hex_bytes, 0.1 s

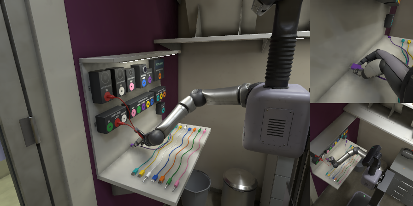R -126 499 879, -75 64 17, 22 0 97, 5, tips 13 27 105, 13 53 106, 6 37 56, -8 35 49. Base. Camera 534, -1 30 96, 100 4 0

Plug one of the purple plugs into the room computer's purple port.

85083071384181784CFFF800800800800800800800800800800800800800800800
